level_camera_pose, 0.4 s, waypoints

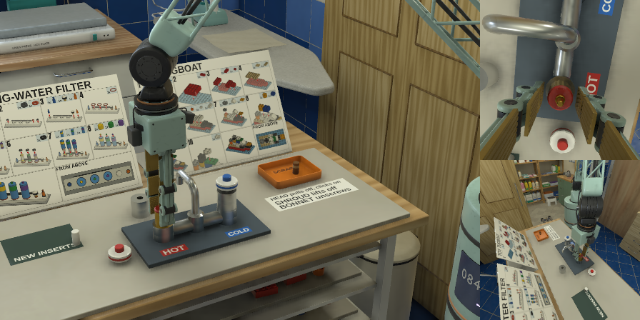R -166 787 1344, 0 100 0, 47 0 -88, 50. Camera 886, 0 44 90, 100 -1 0
R458697586500600500547500412050

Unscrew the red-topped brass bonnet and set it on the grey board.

R458698586500600500548500412010
